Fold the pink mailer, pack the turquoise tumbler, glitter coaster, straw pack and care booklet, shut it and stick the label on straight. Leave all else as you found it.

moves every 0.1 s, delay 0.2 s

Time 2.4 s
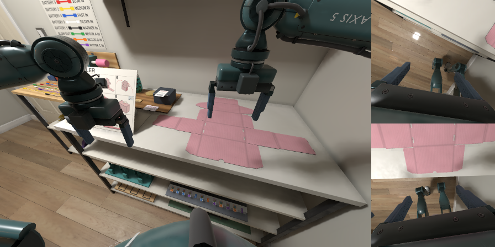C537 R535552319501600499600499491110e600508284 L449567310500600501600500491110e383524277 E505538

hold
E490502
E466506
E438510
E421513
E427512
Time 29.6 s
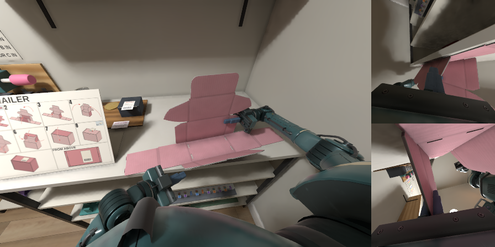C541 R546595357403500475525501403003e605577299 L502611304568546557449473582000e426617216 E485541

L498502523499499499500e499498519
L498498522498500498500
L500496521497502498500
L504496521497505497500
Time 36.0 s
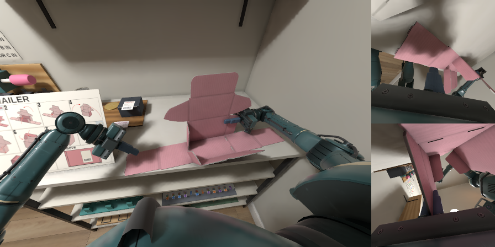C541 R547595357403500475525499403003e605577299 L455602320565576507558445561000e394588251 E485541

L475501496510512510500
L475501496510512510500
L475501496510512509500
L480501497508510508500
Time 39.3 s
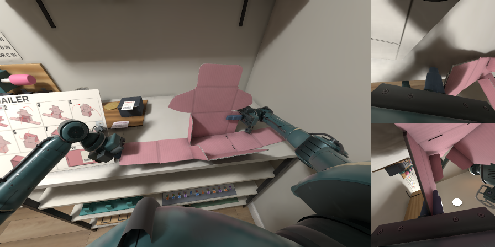C541 R549593360404489475526488404003e600578302 L447611319545588511586453522000e391587249 E485541

R493507498502500494500 L517462505500501500540
R494510498501500494500 L520464505500500500540
R497508499501500496500 L524467506500500500540
L528468507500500499540e511480527
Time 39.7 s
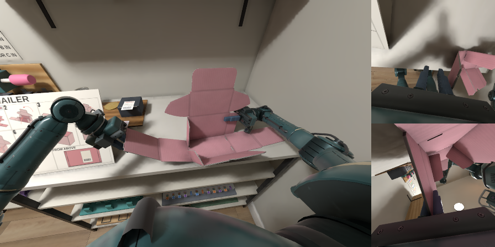C541 R547595360403496475525488404003e602577301 L453594321545588511586453521027e394582259 E485541

L532472508500500499540e511475527
L533475509500500500540e516478527
R500505499502500499500 L535479509500500500540
R501504497504500500500 L537482510500500500538
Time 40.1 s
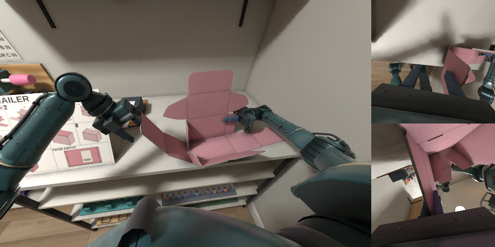C541 R546595360403499475525488404003e602577301 L465580324546588512586453522063e399573270 E485541

R501504496505500500500 L539486510
R501505496505500500500 L539489510
R501505496505500500500 L539494510
R501505496505500501500 L538498510
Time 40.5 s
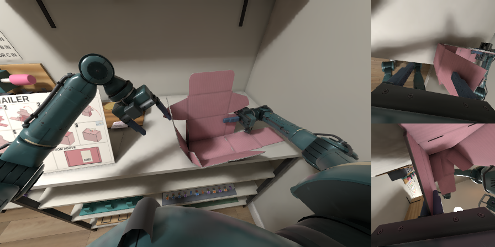C541 R546595359403499475525492404003e603577300 L480572328545588511586453522099e409567281 E485541

R501505497 L539503510501500498500
L539509510501500496500
L535516510501500496500
L530521508
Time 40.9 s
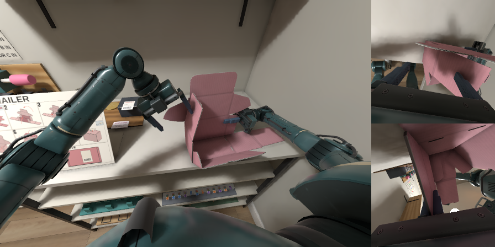C541 R546595357403499475525498403003e605577299 L497571332546588512585452521110e421564288 E485541

L521524505500500501500
L514524503499500505495
L509521503498500507500
L506517502498500509486
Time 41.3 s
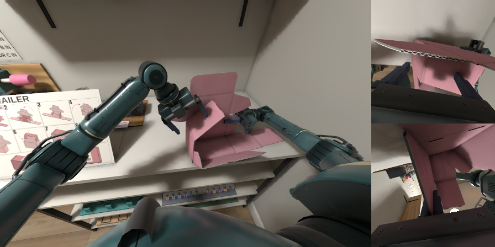C541 R546595357403500475525498403003e605577299 L509579335548587512584450521110e430568289 E485541

L505513502498500510500
L505509502497500510479
L505505502497500510500
L504503502497500510500
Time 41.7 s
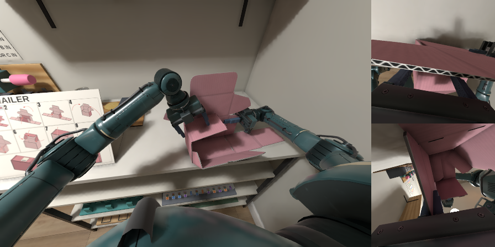C541 R546595357403500475525498403003e605577299 L512586336538592510589461523093e436566291 E485541

L503501501499501507500
hold
hold
hold
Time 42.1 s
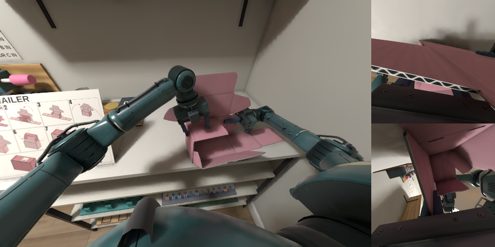C541 R546595357403499475525498403003e605577299 L514588336525596506594474523076e442561293 E485541

L500509501498500507497
L500517500496500515495e519483504
L499521500495500518500e522478504
L496523500496500516487e518483502
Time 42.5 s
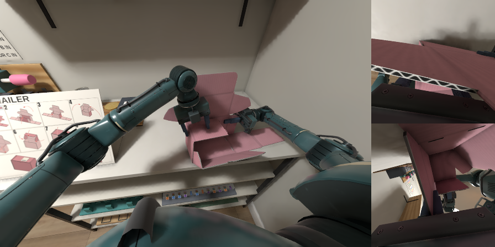C541 R546595357403500475525498403003e605577299 L514589336522597506595477523074e444561293 E485541

L494527499498500510500e509499500
L493530499499500503481e498511499
L493524499
L493513499500500499480
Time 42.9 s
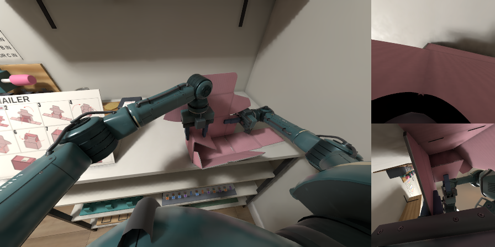C541 R546595357403499475525498403003e605577299 L512598336500600500597500524058e451554294 E485541

L493504498
L493501499500500500464
L495498499
L495497500
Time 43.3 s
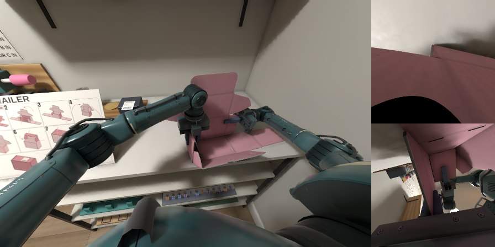C541 R546595357403499475525498403003e605577299 L509604335500600500597500524030e447558294 E485541

hold
hold
hold
hold
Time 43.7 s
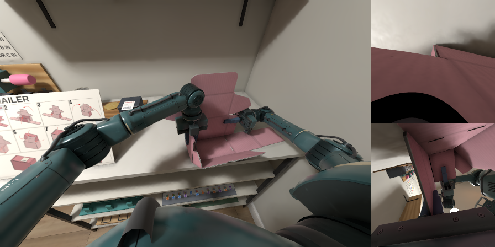C541 R546595357403499475525498403003e605577298 L508603335501600500597499525021e445558294 E485541

hold
L500501501500500501507
hold
hold
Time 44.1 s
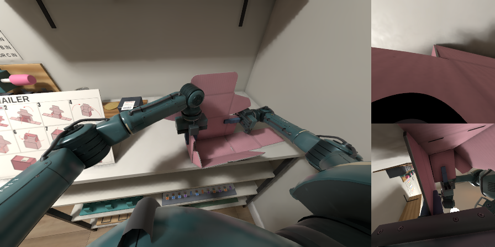C541 R546595357403499475525498403003e605577299 L508603335501600500597499525019e445558294 E485541

hold
L501502500
L500507500
L500509500
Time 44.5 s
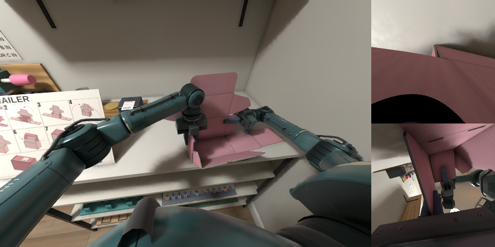C541 R546595357403499475525498403003e605577298 L508603335501600500597499525026e446558294 E485541

hold
L501501501500500500474
L501499501
hold
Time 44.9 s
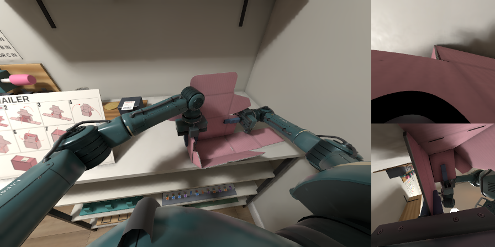C541 R546595357403499475525498403003e605577298 L508606334500600500597500525026e446560293 E485541

hold
hold
hold
hold
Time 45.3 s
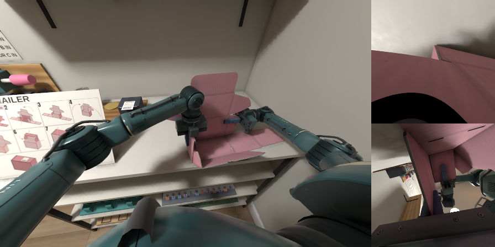C541 R546595357403499475525498403003e605577299 L508605335501600500597499525016e445559293 E485541

hold
L503499501500501500500
hold
hold
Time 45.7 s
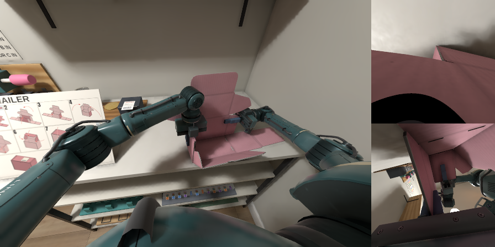C541 R547595357403499475525498403003e605577299 L507605334500600500597500525009e445559293 E485541

L501500500500501499507
L499500499
hold
L499500500500500500500
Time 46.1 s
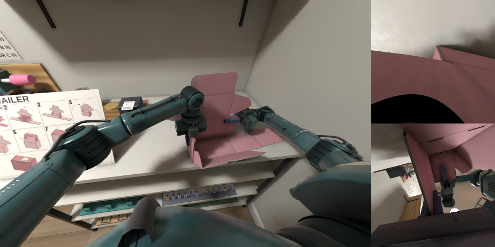C541 R547595357403499475525498403003e605577298 L507605334500600500597500525009e445559293 E485541

L500505500
L500510500
L500514500
L500516500
